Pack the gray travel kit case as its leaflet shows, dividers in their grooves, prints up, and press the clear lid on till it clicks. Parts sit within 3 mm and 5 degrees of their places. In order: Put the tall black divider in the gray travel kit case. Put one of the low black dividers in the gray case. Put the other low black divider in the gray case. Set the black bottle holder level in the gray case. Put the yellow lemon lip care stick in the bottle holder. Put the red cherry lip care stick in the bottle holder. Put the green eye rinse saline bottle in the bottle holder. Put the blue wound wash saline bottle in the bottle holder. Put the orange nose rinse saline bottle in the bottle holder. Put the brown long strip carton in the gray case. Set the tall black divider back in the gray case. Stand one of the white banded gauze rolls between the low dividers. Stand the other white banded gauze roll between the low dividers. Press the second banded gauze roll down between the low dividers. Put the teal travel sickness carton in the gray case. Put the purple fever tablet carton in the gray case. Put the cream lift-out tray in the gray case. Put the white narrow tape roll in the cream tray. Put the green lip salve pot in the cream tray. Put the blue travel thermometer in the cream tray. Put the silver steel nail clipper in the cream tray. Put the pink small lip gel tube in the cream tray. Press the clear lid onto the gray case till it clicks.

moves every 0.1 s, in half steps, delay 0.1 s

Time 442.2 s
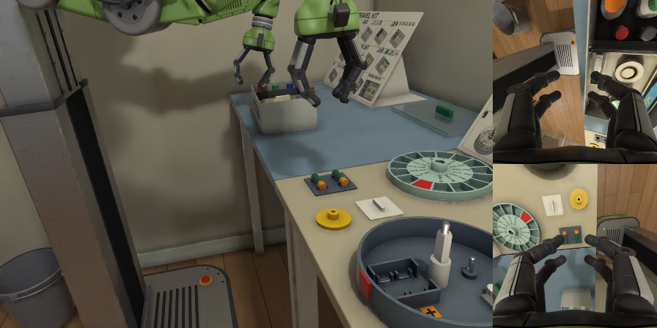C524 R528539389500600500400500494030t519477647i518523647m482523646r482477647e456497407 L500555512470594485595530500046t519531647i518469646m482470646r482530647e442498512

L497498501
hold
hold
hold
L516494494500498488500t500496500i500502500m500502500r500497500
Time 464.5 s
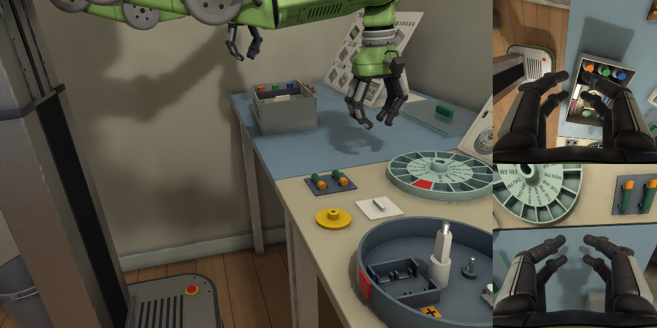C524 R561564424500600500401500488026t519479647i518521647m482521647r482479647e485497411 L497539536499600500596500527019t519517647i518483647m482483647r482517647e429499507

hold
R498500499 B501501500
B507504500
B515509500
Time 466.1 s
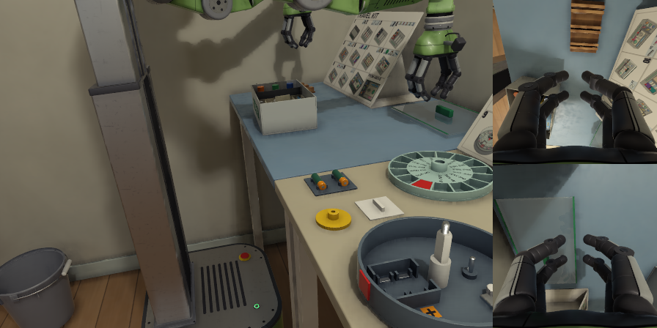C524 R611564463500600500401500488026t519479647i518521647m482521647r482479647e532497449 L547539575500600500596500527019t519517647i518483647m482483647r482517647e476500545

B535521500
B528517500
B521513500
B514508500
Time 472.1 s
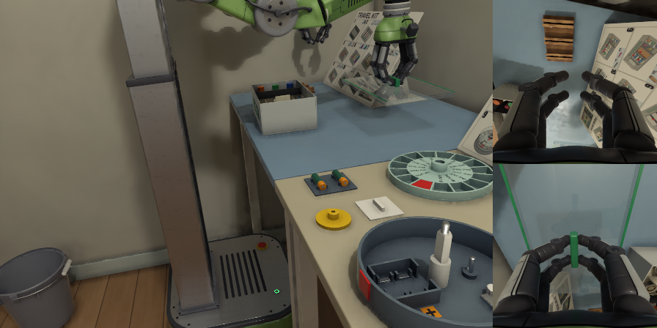C524 R586555472500600501401500490005t519488646i518510646m482510646r482488646e514509458 L563539587500600500596500527019t519517647i518483647m482483647r482517647e494500559

R401476522
R403480531500502504500
R405486542500502504500
R410492549
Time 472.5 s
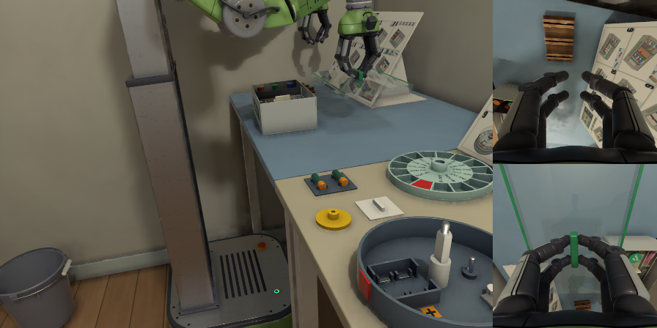C524 R565549478499600501400499491005t519488646i518510646m482510646r482488646e496508456 L562539587500600500596500527019t519517647i518483647m482483647r482517647e494500559

R411498558
R414500564502502504500
R418504566
R419504567
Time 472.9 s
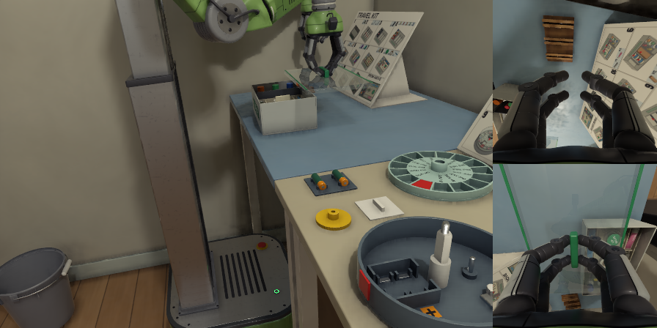C524 R547549490498600502400498492005t519488646i518510646m482510646r482488646e485508451 L562539587500600500596500527019t519517647i518483647m482483647r482517647e494500559

R420504570501502503500
R421504568501502506500
R424504563e509504494
R432506554e508500495
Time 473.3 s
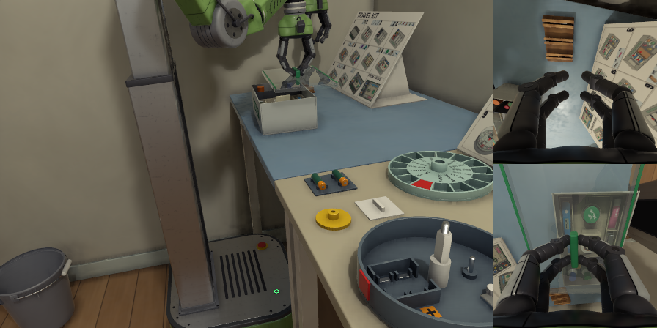C524 R530550505497600502400497493005t519488646i518510646m482510646r482488646e485511448 L562539587500600500596500527019t519517647i518483647m482483647r482517647e494500559

R455514538e506506499
R477520518e503510499
R490514505
hold
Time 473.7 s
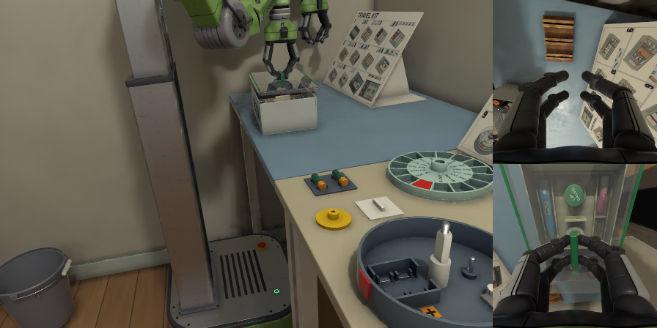C524 R522553512496600502400496493005t519488646i518510646m482510646r482488646e486512448 L562539587500600500596500527019t519517647i518483647m482483647r482517647e494500559

hold
hold
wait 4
R498500499
hold
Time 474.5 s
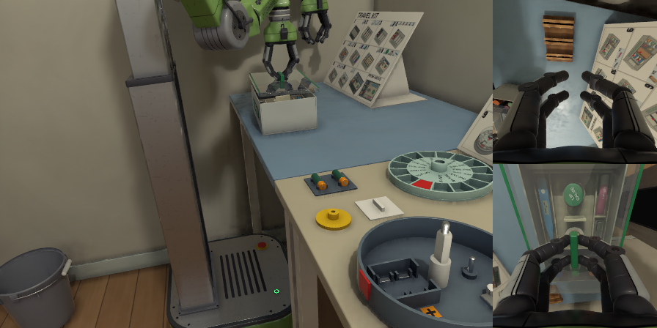C524 R522553512496600502400496493005t519488646i518510646m482510646r482488646e486512448 L562539587500600500596500527019t519517647i518483647m482483647r482517647e495500559

R498500499
hold
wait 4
R498508499
R500516500502502501500t499522488i500471482m500471483
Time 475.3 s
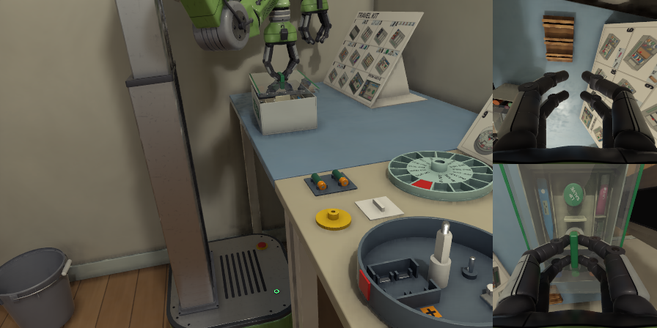C524 R522553512496600502400496493005t519488646i518510646m482510646r482488646e486512448 L562539587500600500596500527019t519517647i518483647m482483647r482517647e495500559

R501518498
R501516498
R498510499501500498500
R496502500
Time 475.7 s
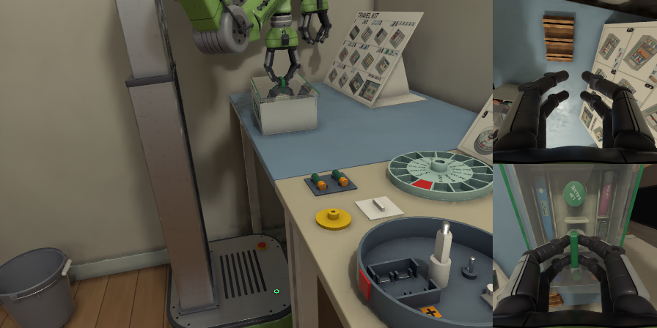C524 R522557512495600503400495494005t518488646i518510646m482510646r482488646e486514447 L562539587500600500596500527019t519517647i518483647m482483647r482517647e495500559

R491498504
R489498507
R492498505
hold
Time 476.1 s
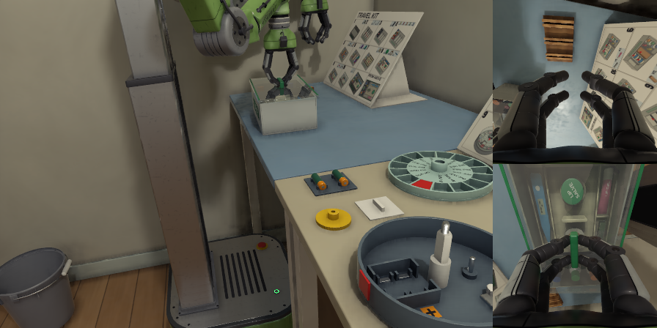C524 R521558513496600503400496494005t518489646i518510646m482510646r482489646e486515447 L562539587500600500596500527019t519517647i518483647m482483647r482517647e495500559

R496502500498500496500
R494504501495500492500
R497506501497500493500
R499506497
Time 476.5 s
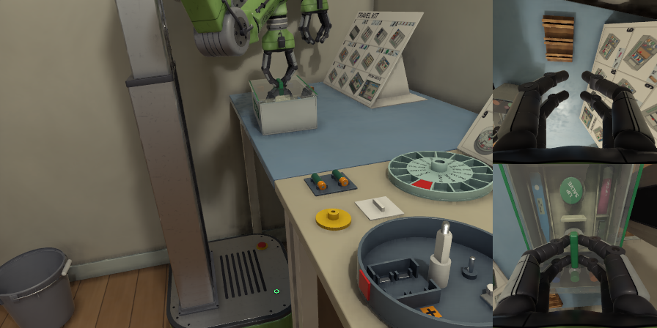C524 R521558513498600501400499494005t518488646i518510646m482510646r482488646e486515447 L563539587500600500596500527019t519517647i518483647m482483647r482517647e495500559

hold
hold
hold
R498502499
R498508499
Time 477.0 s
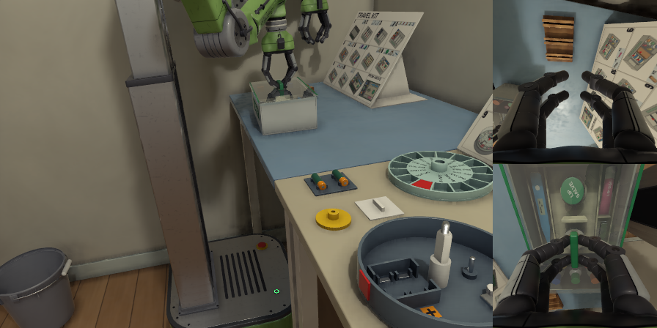C524 R521559513500600501400500494005t518489646i518510646m482510646r482489646e486516447 L562539587500600500596500527019t519517647i518483647m482483647r482517647e495500559

R498510499
R498514499
R497516498t500522488i500471484r500530483
R497518498t500521489i500470482m500470482
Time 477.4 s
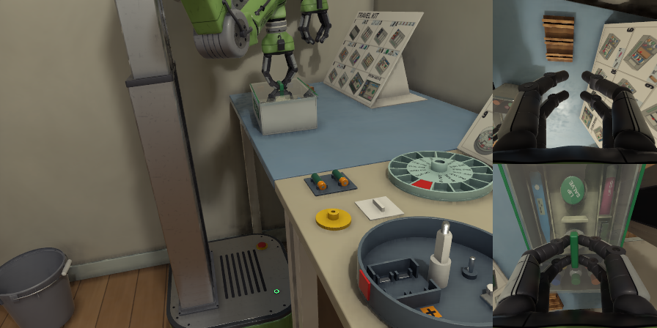C524 R521560513500600501400500494005t518489645i518510646m482510646r482489646e486516447 L562539587500600500596500527019t519517647i518483647m482483647r482517647e494500559

hold
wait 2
R498520496
hold
hold
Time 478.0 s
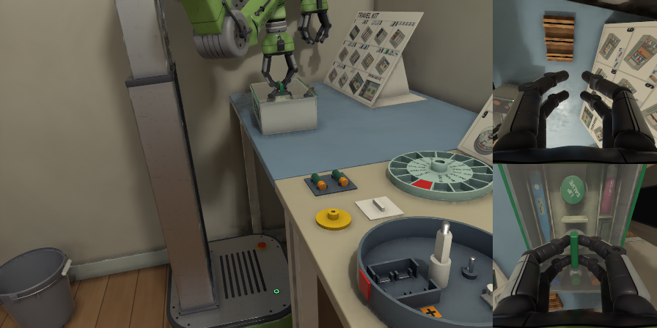C524 R521561513500600501400500494005t519489645i518510645m482510646r482489646e486516447 L562539587500600500596500527019t519517647i518483647m482483647r482517647e494500559

hold
hold
R500500500500500500500
hold
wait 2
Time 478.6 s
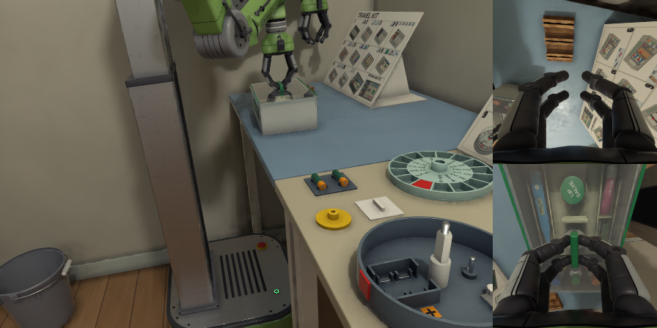C524 R521560513500600501400500494005t519489645i518510646m482510646r482489646e486516446 L562539587500600500596500527019t519517647i518483647m482483647r482517647e494500559

R498498499
hold
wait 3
R498500499t500511496i500484493m500484493r500516493
Rt500501500i500499500m500499500r500501500
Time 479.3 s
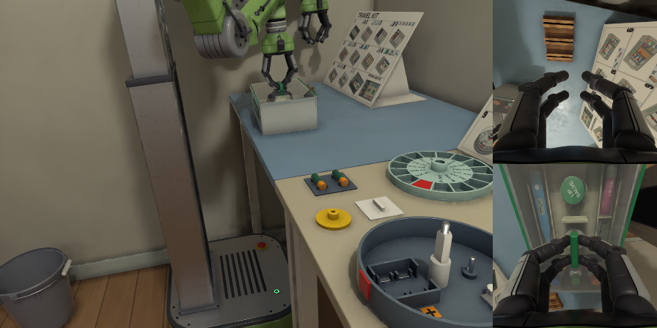C524 R521560513500600501400500494006t519488646i518511646m482511646r482488646e486516446 L562539587500600500596500527019t519517647i518483647m482483647r482517647e495500559

Rt500499500i500501500m500501500r500499500
Rt500499500i500501500m500501500r500499500
Rt500498499i500501499m500501499r500499499
Rt500498499i500502499m500502499r500498499
Rt500493500i500507500m500507500r500493500
Rt500494501
Rt500496501r500496501
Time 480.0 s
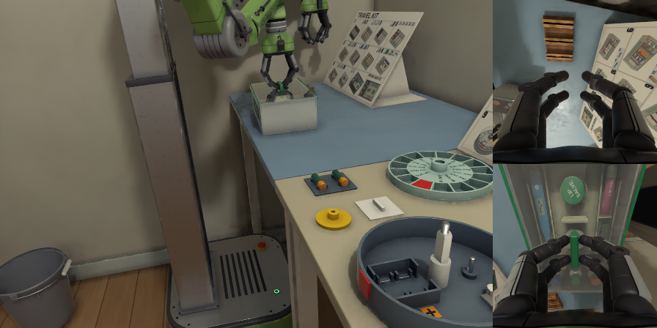C524 R521560513500600501400500494015t519484645i518515646m482515646r482484646e486516446 L562539587500600500596500527019t519517647i518483647m482483647r482517647e495500559

hold
hold
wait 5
R498492499499500502500
R498476499
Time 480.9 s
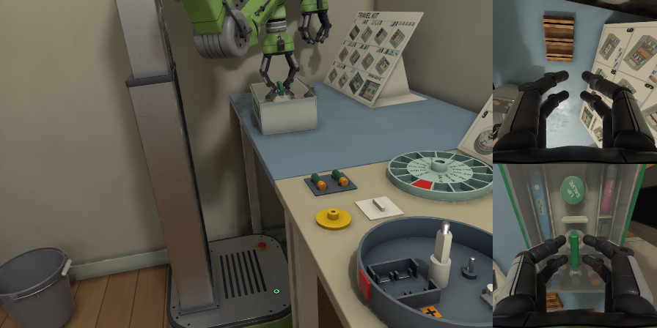C524 R521560513500600501400500494024t519480646i518520646m482520646r482480647e486516446 L562539587500600500596500527019t519517647i518483647m482483647r482517647e495500559

R500470500
R500472500
R498482499
R497492498
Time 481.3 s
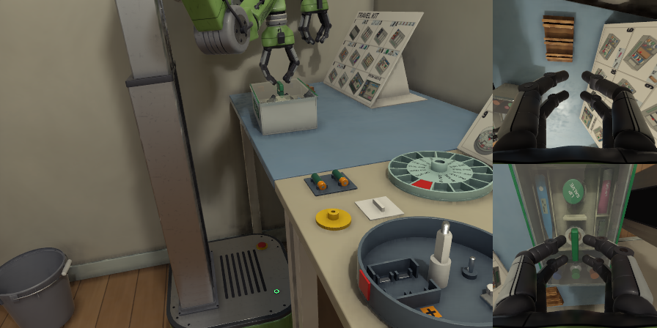C524 R521555513500600501400500494024t519480646i518520646m482520646r482480647e486514447 L562539587500600500596500527019t519517647i518483647m482483647r482517647e495500559

hold
hold
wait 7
R520488480
R542478460
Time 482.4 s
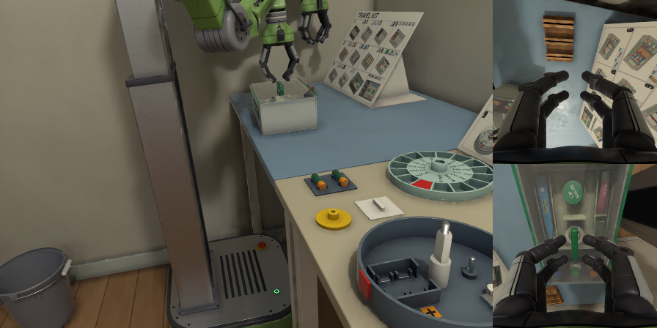C524 R521554513499600501400499494024t519480646i518520646m482520646r482480647e486513447 L562539587500600500596500527019t519517647i518483647m482483647r482517647e495500559

R553472446
R558470442
R562470440
R562470440
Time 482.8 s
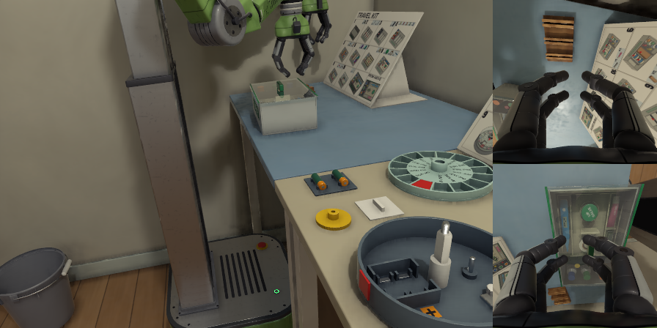C524 R532549503499600501400499494024t519480646i518520646m482520646r482480647e484509447 L562539587500600500596500527019t519517647i518483647m482483647r482517647e495500559

R558470442
R554472449
R539480461
R522488476e507496507
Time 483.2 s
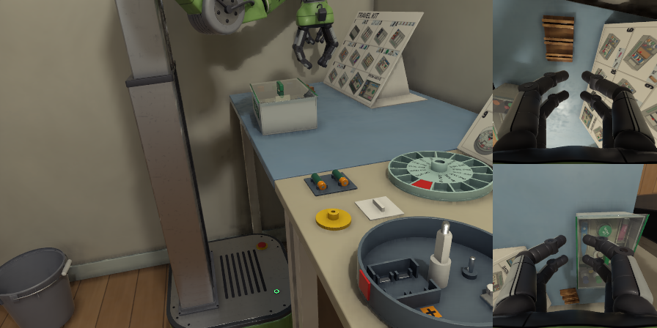C524 R545543491499600502400499494024t519480646i518520646m482520646r482480647e484503450 L562539587500600500596500527019t519517647i518483647m482483647r482517647e494500559

R509494489e505502503
Re502502501
hold
hold
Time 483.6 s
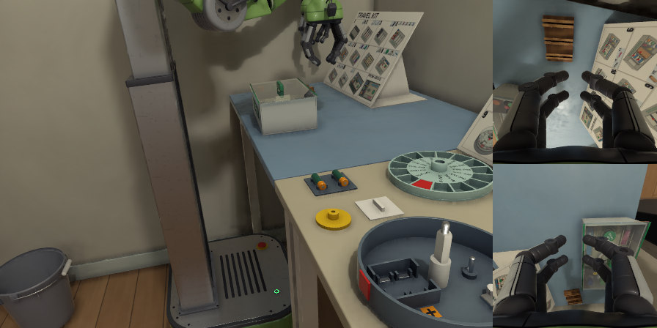C524 R549541488499600501400499494024t519480646i518520646m482520646r482480647e485503451 L562539587500600500596500527019t519517647i518483647m482483647r482517647e495500559

hold
hold
hold
hold
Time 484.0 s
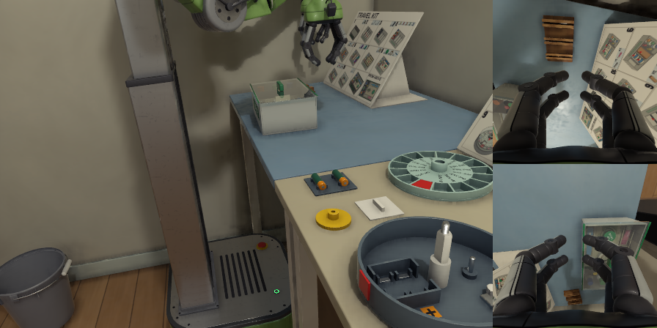C524 R548541488499600501400499494024t519480646i518520646m482520646r482480647e485503451 L562539587500600500596500527019t519517647i518483647m482483647r482517647e495500559

hold
hold
hold
hold
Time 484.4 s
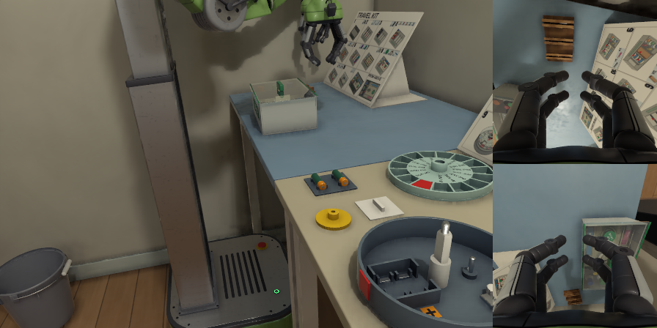C524 R548541488499600501400499494024t519480646i518520646m482520646r482480647e485503451 L562539587500600500596500527019t519517647i518483647m482483647r482517647e495500559

done
